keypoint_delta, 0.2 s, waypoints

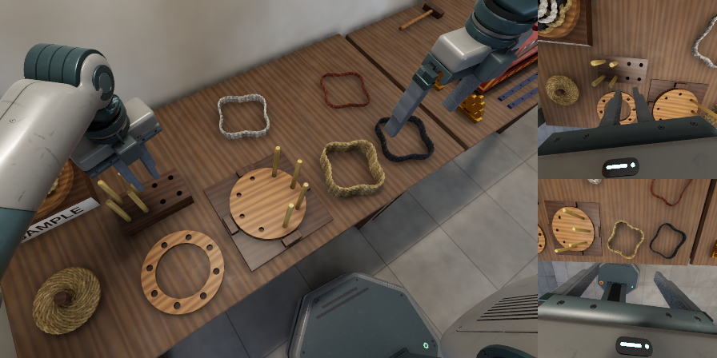R 298 400 341, 0 100 0, 89 0 45, 128. L -216 520 261, 0 100 0, 69 0 73, 26. Base. Camera 701, 5 89 45, 100 -5 0

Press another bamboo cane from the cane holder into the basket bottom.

R500500500 L463505486498499500498499500 B500500500
